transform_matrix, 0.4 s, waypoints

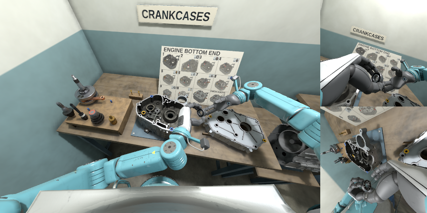R 431 -238 218, -44 84 33, 1 37 -93, 53, tips 15 13 124, 21 81 125, 4 81 125. L 395 -179 222, 41 -83 -39, -91 -32 -27, 33, tips 16 -22 124, 24 -69 125, 6 -71 125. Base. Camera 140 -2 604, 61 -1 -79, -2 -100 0
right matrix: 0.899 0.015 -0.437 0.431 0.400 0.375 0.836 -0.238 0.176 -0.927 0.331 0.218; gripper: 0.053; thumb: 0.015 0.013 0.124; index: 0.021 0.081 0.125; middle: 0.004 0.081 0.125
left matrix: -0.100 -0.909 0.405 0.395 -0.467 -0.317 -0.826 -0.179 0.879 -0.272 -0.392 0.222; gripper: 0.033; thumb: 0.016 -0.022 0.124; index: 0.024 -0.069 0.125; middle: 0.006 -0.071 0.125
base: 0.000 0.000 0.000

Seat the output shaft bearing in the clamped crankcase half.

right matrix: 0.925 -0.059 -0.376 0.420 0.367 0.402 0.839 -0.227 0.102 -0.914 0.394 0.197; thumb: 0.015 0.012 0.124
left matrix: -0.101 -0.909 0.405 0.396 -0.467 -0.317 -0.826 -0.178 0.879 -0.272 -0.392 0.222; gripper: 0.019; thumb: 0.016 -0.031 0.123; index: 0.024 -0.066 0.124; middle: 0.006 -0.066 0.124
